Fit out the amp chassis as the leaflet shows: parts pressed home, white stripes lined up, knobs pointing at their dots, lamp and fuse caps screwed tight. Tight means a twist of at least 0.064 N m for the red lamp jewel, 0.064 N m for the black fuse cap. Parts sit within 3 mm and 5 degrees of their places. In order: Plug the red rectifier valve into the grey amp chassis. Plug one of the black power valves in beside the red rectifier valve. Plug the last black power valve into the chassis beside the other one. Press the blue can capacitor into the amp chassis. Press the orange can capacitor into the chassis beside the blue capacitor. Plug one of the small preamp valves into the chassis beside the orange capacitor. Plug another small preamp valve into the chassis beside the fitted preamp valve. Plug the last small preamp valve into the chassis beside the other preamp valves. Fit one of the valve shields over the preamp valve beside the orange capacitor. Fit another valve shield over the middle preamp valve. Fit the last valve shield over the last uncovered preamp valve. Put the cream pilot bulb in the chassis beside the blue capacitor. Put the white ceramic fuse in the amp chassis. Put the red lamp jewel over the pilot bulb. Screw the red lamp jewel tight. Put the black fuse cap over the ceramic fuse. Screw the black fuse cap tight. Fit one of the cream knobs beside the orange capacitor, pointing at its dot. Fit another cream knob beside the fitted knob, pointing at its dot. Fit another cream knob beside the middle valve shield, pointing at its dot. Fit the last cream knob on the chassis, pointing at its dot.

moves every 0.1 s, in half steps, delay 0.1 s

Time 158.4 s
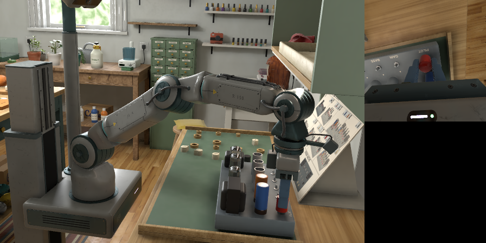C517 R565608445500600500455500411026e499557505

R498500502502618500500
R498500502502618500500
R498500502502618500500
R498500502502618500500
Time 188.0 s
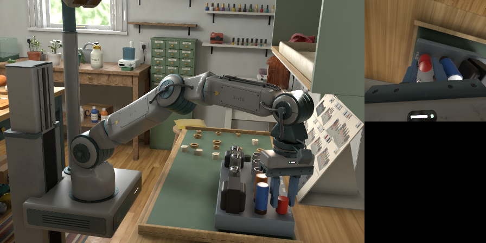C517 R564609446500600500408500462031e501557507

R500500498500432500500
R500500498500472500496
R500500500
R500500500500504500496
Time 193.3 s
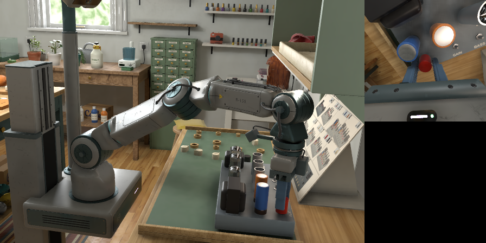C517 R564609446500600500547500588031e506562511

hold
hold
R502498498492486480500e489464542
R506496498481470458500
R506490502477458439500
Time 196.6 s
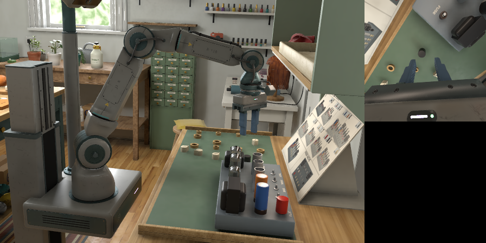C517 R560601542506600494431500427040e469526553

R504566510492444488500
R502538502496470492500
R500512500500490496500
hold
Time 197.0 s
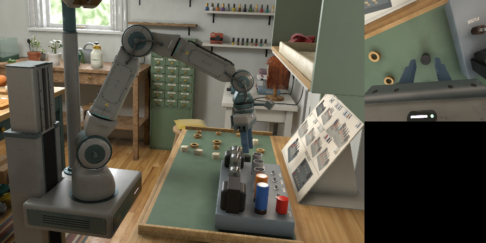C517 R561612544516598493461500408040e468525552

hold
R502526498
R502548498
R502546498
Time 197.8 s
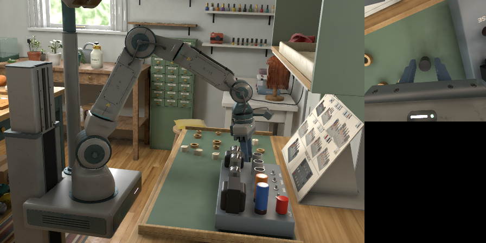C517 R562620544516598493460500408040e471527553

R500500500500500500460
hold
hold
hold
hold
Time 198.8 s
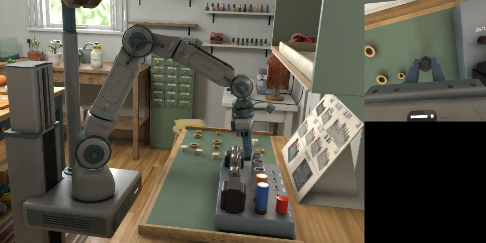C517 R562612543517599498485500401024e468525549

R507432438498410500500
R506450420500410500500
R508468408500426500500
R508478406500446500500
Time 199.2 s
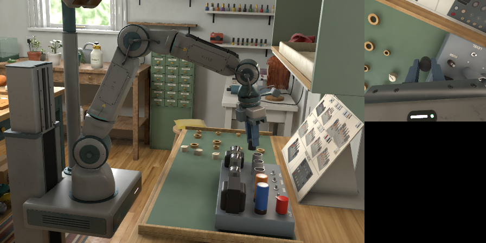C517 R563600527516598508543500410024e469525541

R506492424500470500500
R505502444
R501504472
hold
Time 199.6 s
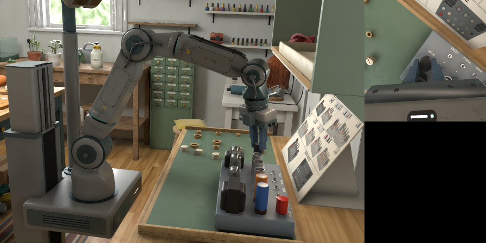C517 R564600515514598510554501416024e472527536

hold
hold
hold
R498514500
R498526498
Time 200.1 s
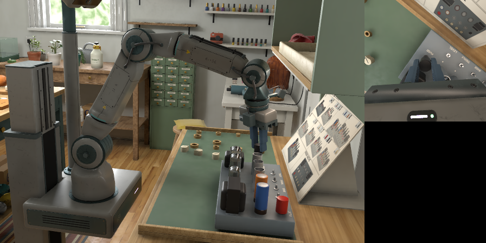C517 R564600515514598510554500416024e472527536

R500528498e506502508
R500522500
R500520502
R500518500
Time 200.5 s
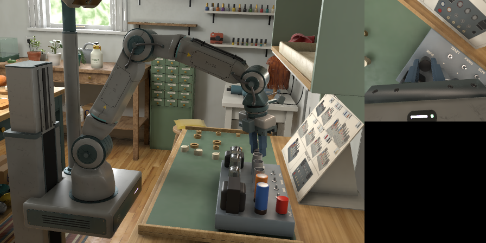C517 R564605515515598510554500416024e474527537

R500512500
R498504500
hold
hold
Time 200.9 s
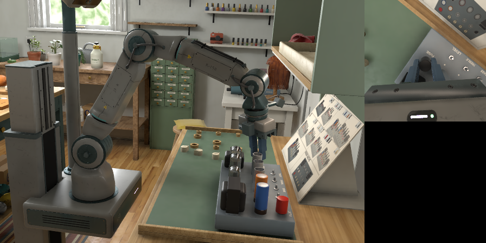C517 R564606515515598510554500416024e474527537

R498502500500528500507
R498502498500560500500
R498502498500592502500
R498502498500610502500
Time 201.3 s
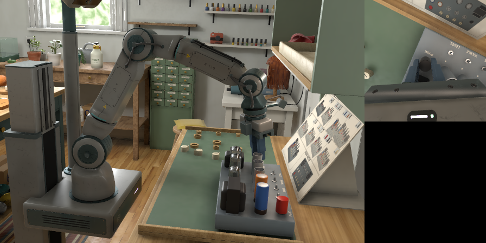C517 R564606515517598504520500402025e473527540

R498502498500620502500
R498502498502622500500
R496502498502624500500
R496502498502624500500
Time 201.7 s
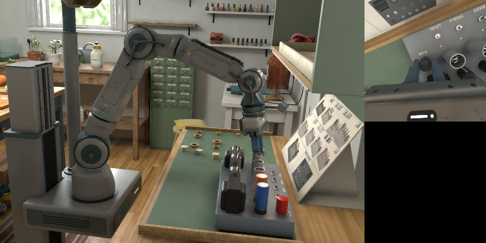C517 R564606514514598489440500420025e474527547

R496502500502622500500e533522541
R496502500502622500500
R496502500502622500500
R496504500502624500500
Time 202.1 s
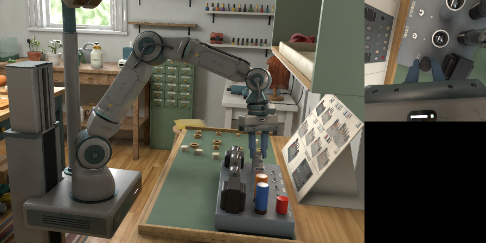C517 R563606514501598482400500494025e481532554

R496504500502624500500
R496504502500624500500
R496504502500622500500
R498504502500622500500
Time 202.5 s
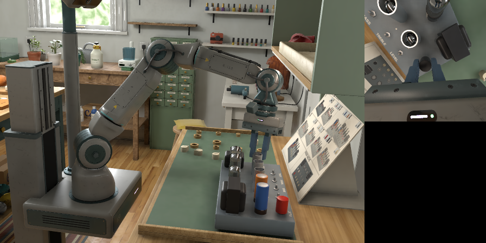C517 R563606514487599488431500572025e490539558

R498504502500622500500
R498504502500624500500e534530509
R500504502500624502500
R500504502500616502500
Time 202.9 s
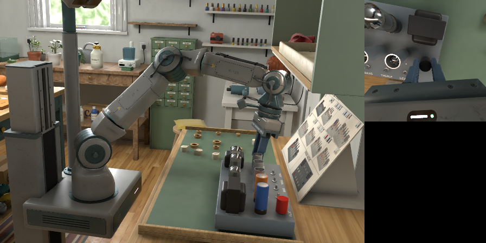C517 R562606515483599502511500599025e497545559

R500504502500574502500
R500504500500530500500
hold
hold
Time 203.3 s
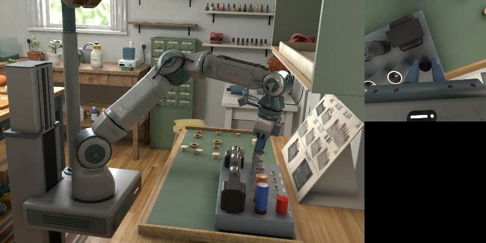C517 R563606515485599507542500591025e498546559

R500504500500500500510
R500504500500500500508
hold
hold
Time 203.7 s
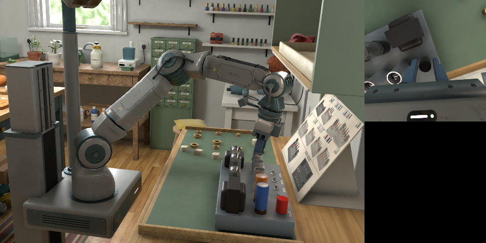C517 R563607515484598508542500591033e498546559

R500498498500496500500
R500498498500472500500
R500500498498442498500
R500500500498410498500
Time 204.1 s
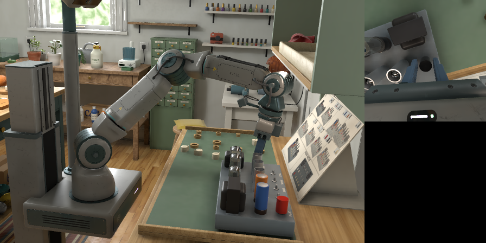C517 R563607515484599504523500597033e497546559

R500500500500390496500
R500498498500380496500
R500498498500378496500
R502500498502378498500
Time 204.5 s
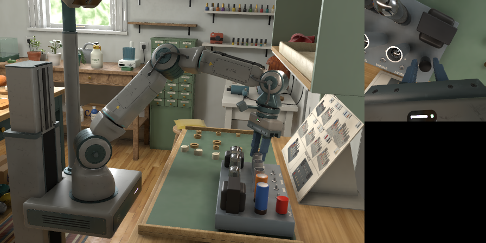C517 R563607514488599492445500583033e491540558

R502500498502378498500
R502500498502378498500
R502498502502378498500
R502500502504378500500
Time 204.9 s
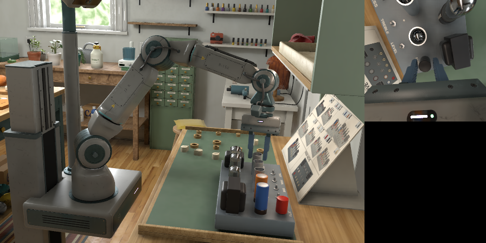C517 R563607514498599488401500512033e483533553

R502500500504378500500
R500500500502378500500e477484473
R502498500502378502500
R500498502500378502500
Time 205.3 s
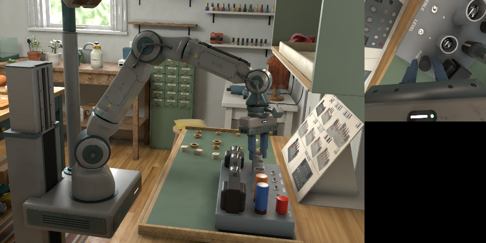C517 R563607515507600493427500432033e478530547

R500500500500378502500
R498500502500378504500
R500500502500378504500
R500500500500378504500
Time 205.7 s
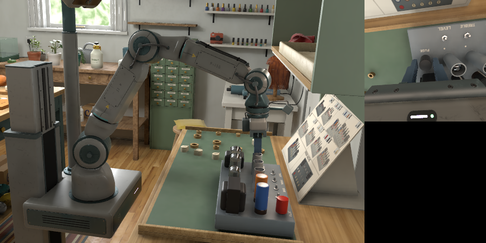C517 R563607515507600500505500400033e477529541

R500500500498378502500
R500500500498378502500
R500500500496378502500
R498500500496378502500
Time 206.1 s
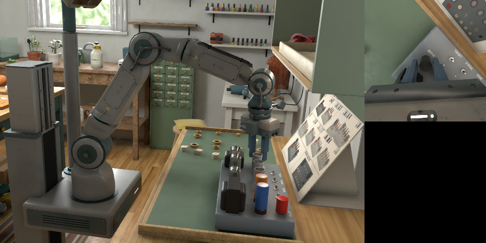C517 R563607515503600504580500440033e478530536

R498500500496378502500
R500500500496378500500
R500500498496378500500e502502490
R500500500496378498500
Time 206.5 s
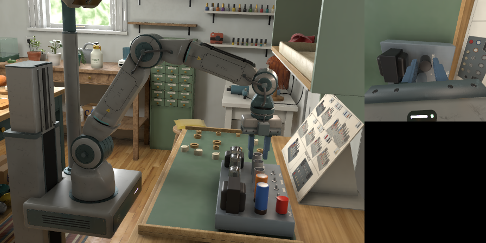C517 R563607515499600503598500522033e479531532

R500500500496378498500
R498500498496378498500
R500500500498386498497
R500500500500426498500
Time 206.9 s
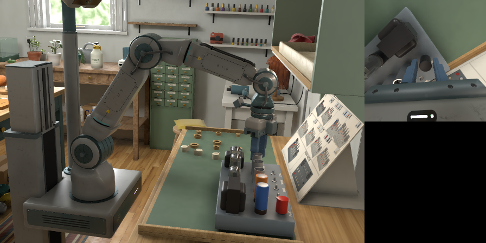C517 R563607515499600500548500588030e478531529

R500500500500470498497
hold
R500500502500502500497
hold
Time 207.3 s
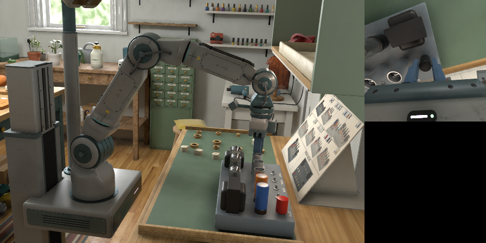C517 R563607515500600500536500593025e478530529

R500500500500500500497
hold
R500500500500504500500
R500500500500530500500
R500500500500560500500
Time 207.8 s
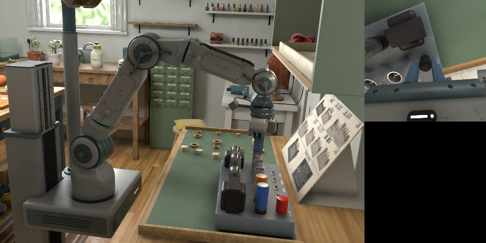C517 R563607515500600500543500590025e478530529

R500500500500590500500
R500500500502610500500
R500500500502620500500
R500500500500622500500
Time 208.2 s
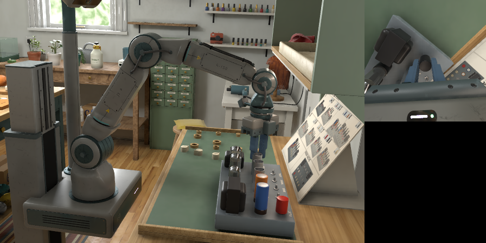C517 R563607515500600500592500539025e478530532

R500500500500622502500e507502526
R500500500502622500500
R500502500502622500500
R498502500500622500500
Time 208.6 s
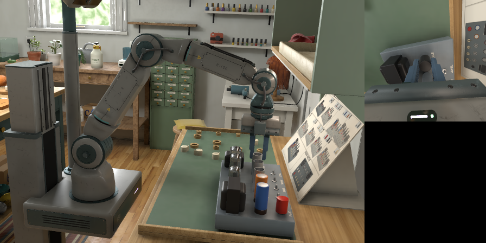C517 R563607515500600500589500455025e479530536

R498502500500622502500
R498502500502622502500
R498502500502622500500
R498502500502622500500
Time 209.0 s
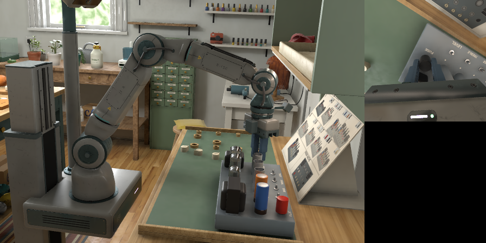C517 R563607515500600500523500403025e480531540

R498502500502622502500
R498502500502622502500e509506526
R498502500500622502500
R498502502500622500500
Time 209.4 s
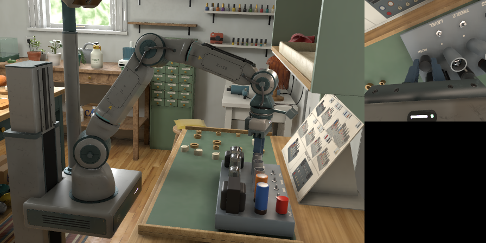C517 R563607514500600500441500420025e482532545

R498502502502622500500
R498502502502622500500
R498502502502622502500
R498502502502622500500
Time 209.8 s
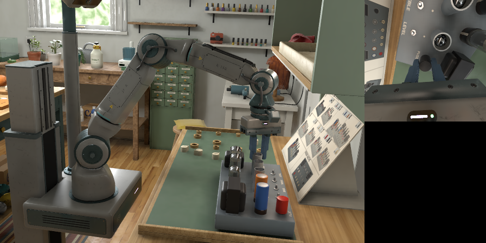C517 R563607514500600500400500494025e483533549

R498502502502622500500e513512532
R500502502502622500500
R500502502500622502500
R500502500500622502500
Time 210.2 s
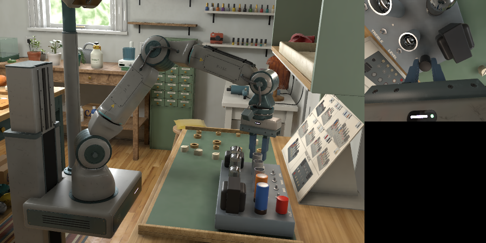C517 R563607515500600500431500572025e486535555

R500502500502622500500
R500502500502622500500
R500502500500622500500
R500502500500614502500
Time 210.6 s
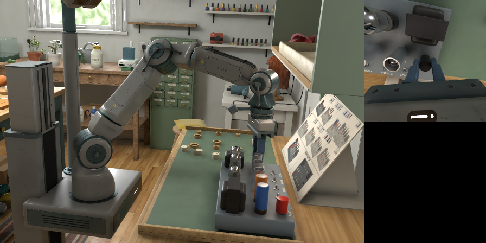C517 R563607515500600500511500599025e489539561

R500502500500574500500
R500502500500530500500
hold
hold
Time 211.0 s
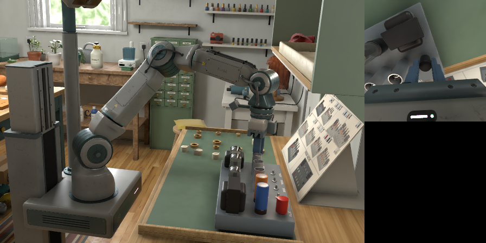C517 R563607515500600500543500590025e490540564

R500502500500498500508
hold
R500502500500494500500
R500500500500472500500
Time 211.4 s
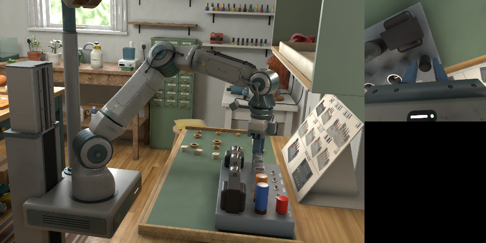C517 R563608515500600500541500591033e490540563

R500500500500442500500
R500498498500410500500e492486480
R500498498500390500500
R500498500498380500500
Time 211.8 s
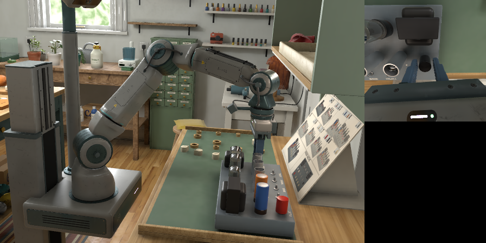C517 R563608515500600500485500599033e488538560

R500500500498378500500
R500500500500378500500
R500500500500378500500
R498498500500378500500
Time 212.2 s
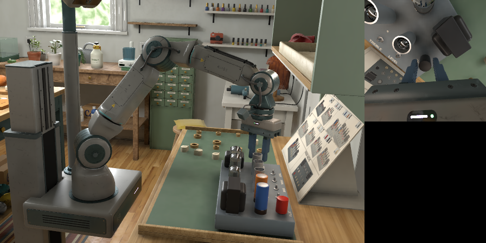C517 R563608515500600500415500553033e485534553

R498498500500378500500
R500500498500378500500
R500500498500378500500
R500500500500378500500e492496482
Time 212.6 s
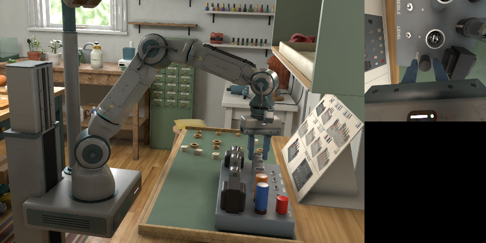C517 R563608515500600500405500469033e483532547

R500500500500378500500
R500500502500378500500
R500498500500378500500
R500500500500378500500
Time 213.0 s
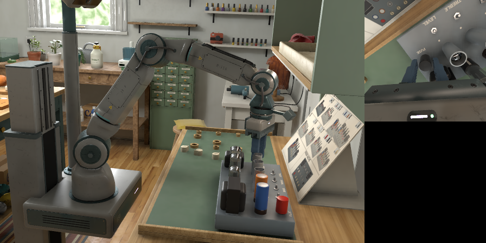C517 R563607515500600500463500407033e481531543

R500500500500378498500
R500500500500378498500
R500498500498378500500
R500500500498378500500
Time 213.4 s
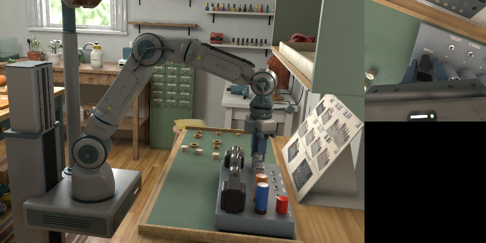C517 R563608515500600500547500412033e480531539

R500500500500378500500
R500500498500378500500
R500500500498378500500
R500500502498378500500e496498488
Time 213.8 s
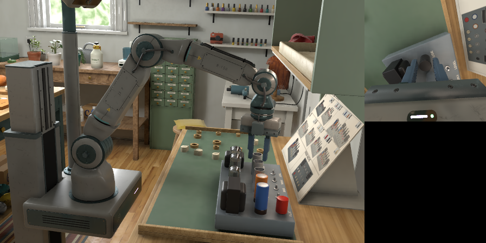C517 R563608515500600500598500479033e479531534

R500500500500378500500
R500500500500378500500
R500500498500378500500
R498498500500378500500
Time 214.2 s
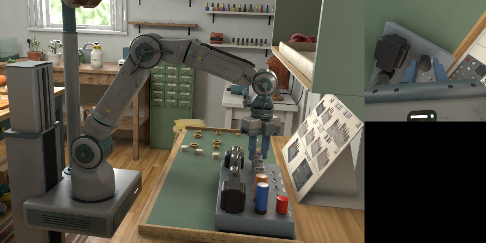C517 R563607515500600500579500561033e478530531

R500500500500386500497
R500500500500426500500
R500500500500470498500
R500500500500496498497
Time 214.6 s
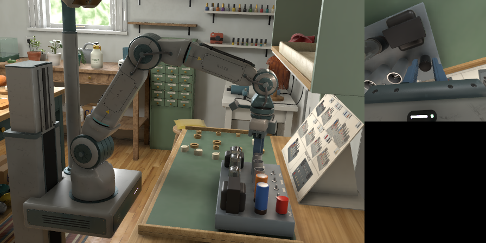C517 R563608515500600500536500593030e478530528

hold
R500500500500500500497
hold
R500500500500500500497
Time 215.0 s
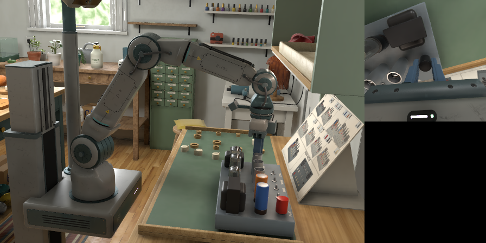C517 R563608515500600500536500593025e478530528

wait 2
R500500500500506500500
R500500500500530500500
R500500500500558500500
R500500500500588500500
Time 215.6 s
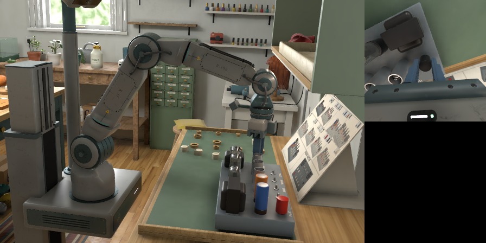C517 R563608515500600500554500584025e478530529

R500500500502610500500
R500500500502620500500e507502524
R500500500502622500500
R500500500500622500500
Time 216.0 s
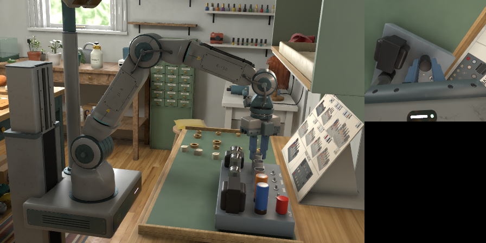C517 R563608515500600500598500519025e479530533

R500500500502622500500
R500500500502622500500
R498500500502622500500
R498500500500624502500
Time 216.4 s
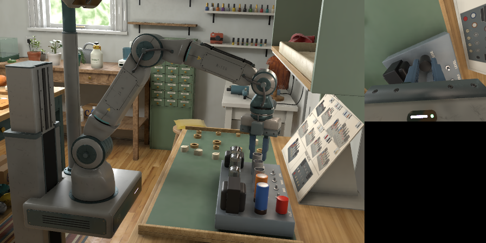C517 R563608515500600500578500437025e479531537

R498500500500624502500
R498500500502622500500
R498500500502622500500e507502524
R498500500502622500500
